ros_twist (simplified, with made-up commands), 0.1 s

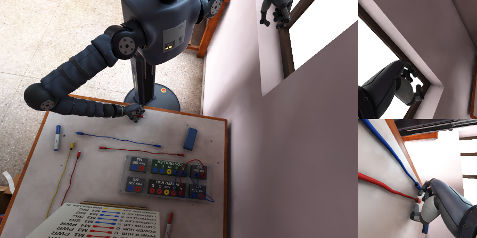R 207 -242 1, 66 29 -70, -40 92 0, 15, tips 17 26 106, 17 68 107, 6 44 74, -10 40 66, -22 39 59. L 386 212 587, 50 0 -87, -87 0 -50, 12, tips 17 -28 106, 17 -66 108, 6 -43 74, -10 -40 66, -21 -39 60. Base. Camera 552 -450 1044, -19 34 -92, 62 77 16

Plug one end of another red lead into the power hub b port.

right_twist: {linear: {x: 0.000, y: 0.001, z: -0.009}, angular: {x: 0.00, y: 0.00, z: 0.00}}
right_gripper: {position: 0.009}
right_thumb: {thumb_x: 0.003, thumb_y: 0.021, thumb_z: 0.003}
right_index: {index_x: 0.006, index_y: -0.025, index_z: 0.005}
right_middle: {middle_x: 0.000, middle_y: 0.000, middle_z: 0.000}
right_ring: {ring_x: 0.000, ring_y: 0.000, ring_z: 0.000}
right_little: {little_x: 0.000, little_y: 0.000, little_z: 0.000}
left_twist: {linear: {x: 0.000, y: 0.000, z: 0.000}, angular: {x: 0.00, y: 0.00, z: 0.00}}
left_gripper: {position: 0.012}
left_thumb: {thumb_x: 0.000, thumb_y: 0.000, thumb_z: 0.000}
left_index: {index_x: 0.000, index_y: 0.000, index_z: 0.000}
left_middle: {middle_x: 0.000, middle_y: 0.000, middle_z: 0.000}
left_ring: {ring_x: 0.000, ring_y: 0.000, ring_z: 0.000}
left_little: {little_x: 0.000, little_y: 0.000, little_z: 0.000}
cmd_vel: {linear: {x: 0.000, y: 0.000}, angular: {z: 0.00}}
